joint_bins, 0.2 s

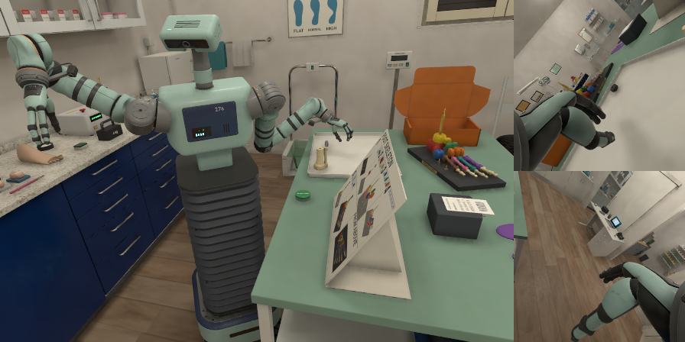R joints 48 129 -19 111 141 -78 42, 389 -402 397, 0 0 -100, 100 0 0, 81, tips 13 -10 103, 18 89 104, 3 90 105. L joints -28 -2 96 127 97 -92 -8, -12 593 81, 15 27 -95, -72 -63 -29, 25, tips 13 -21 105, 17 -58 106, 3 -59 106. Torso joints 247. Base. Camera 1189 -99 600, -88 20 -44, 26 96 -8

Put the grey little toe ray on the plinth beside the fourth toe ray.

130 130 126 129 129 129 128 255 128 128 128 128 128 128 128 128 128 128 128 128 127 129 128 126 79 128 128 128 128 128 128 128 128 128 128 141 114 149
